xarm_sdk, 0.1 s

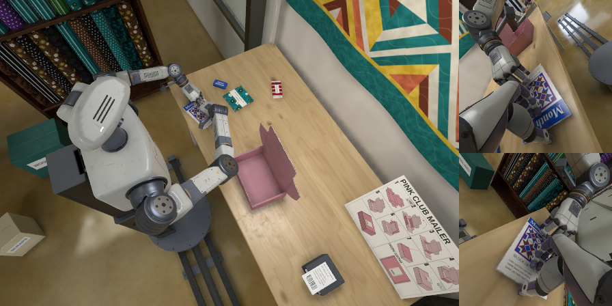R 418 284 817, 11 11 -99, -27 96 8, 31, tips 20 -5 124, 20 40 114, 5 42 112, -11 44 112, -28 57 109. L 387 385 817, 15 -4 -99, -28 96 -8, 32, tips 18 7 124, 20 -40 114, 5 -41 112, -11 -43 113, -28 -57 109. Base. Camera 209 -451 2021, 16 37 -92, 89 -45 -2
right.set_servo_cartesian([418.2, 284.1, 816.9, 175.6, 8.0, -164.7])
right.set_gripper_position(273)
right.move_thumb(19.7, -5.0, 124.0)
right.move_index(20.1, 39.7, 113.6)
right.move_middle(5.0, 41.8, 111.9)
right.move_ring(-11.3, 44.0, 112.4)
right.move_little(-27.8, 56.9, 108.9)
left.set_servo_cartesian([387.4, 385.2, 816.7, -175.5, 7.8, -163.1])
left.set_gripper_position(285)
left.move_thumb(18.4, 6.7, 124.0)
left.move_index(20.1, -39.6, 114.1)
left.move_middle(5.2, -41.3, 112.0)
left.move_ring(-10.7, -43.5, 112.6)
left.move_little(-27.7, -56.9, 109.1)
base.move(0.0, 0.0, 0.0)

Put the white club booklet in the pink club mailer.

right.set_servo_cartesian([416.3, 288.6, 814.2, 175.1, 7.9, -164.8])
right.set_gripper_position(151)
right.move_thumb(22.9, 1.2, 125.5)
right.move_index(20.1, 39.6, 113.5)
right.move_middle(5.0, 41.7, 111.8)
right.move_ring(-11.3, 43.9, 112.3)
right.move_little(-27.6, 57.2, 108.7)
left.set_servo_cartesian([389.0, 380.2, 814.2, -174.8, 7.8, -163.0])
left.set_gripper_position(160)
left.move_thumb(18.8, 0.7, 125.3)
left.move_index(20.1, -39.5, 114.1)
left.move_middle(5.5, -41.0, 111.8)
left.move_ring(-10.7, -44.1, 112.9)
left.move_little(-28.1, -57.6, 109.0)
base.move(0.0, -0.1, 0.0)
